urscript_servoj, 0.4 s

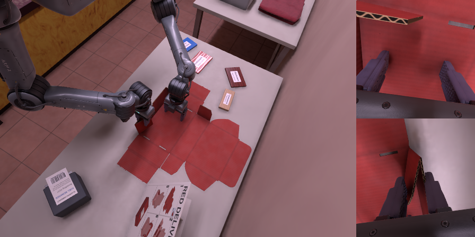R joints -8 13 -32 98 -48 -82 -8, 263 -78 867, 0 0 -100, -100 1 0, 30. L joints 11 10 -43 73 -45 -68 -6, 349 59 815, 0 0 -100, 100 -2 0, 81. Torso joints 638. Base. Camera 571 -433 1732, -18 45 -87, 85 51 9
servoj([-0.1454, 0.2210, -0.5594, 1.7124, -0.8455, -1.4243, -0.1350]) # right
rq_move(173) # right
servoj([0.1940, 0.1806, -0.7486, 1.2780, -0.7891, -1.1949, -0.1063]) # left
rq_move(36) # left
set_torso([0.638])
set_base([0.000, 0.000, 0.0000])

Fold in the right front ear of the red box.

servoj([-0.1943, 0.1339, -0.4341, 1.7705, -0.9223, -1.5206, -0.1814]) # right
rq_move(64) # right
servoj([0.2049, 0.1869, -0.7816, 1.2462, -0.7488, -1.1620, -0.1190]) # left
rq_move(39) # left
set_torso([0.637])
set_base([0.000, 0.000, -0.0001])
